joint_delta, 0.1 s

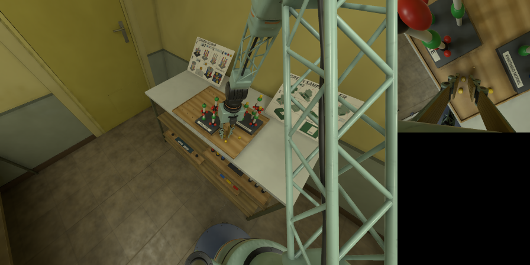R joints -28 45 119 0 16 -6, 611 314 38, 0 0 -100, 56 -83 0, 29. Torso joints 163. Base. Camera 47 241 784, 54 25 -80, 42 -91 0

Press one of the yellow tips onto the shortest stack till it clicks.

R500501501500496500500 B500500500
